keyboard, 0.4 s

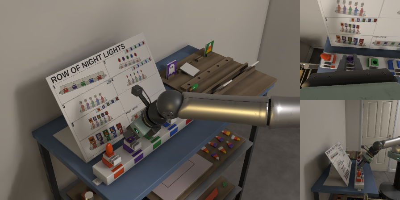R -65 734 801, -53 77 36, 56 0 83, 21. Base. Camera 1703, 0 61 80, 100 0 0

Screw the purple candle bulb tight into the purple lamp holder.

> d1 f1 s1 e15 z10
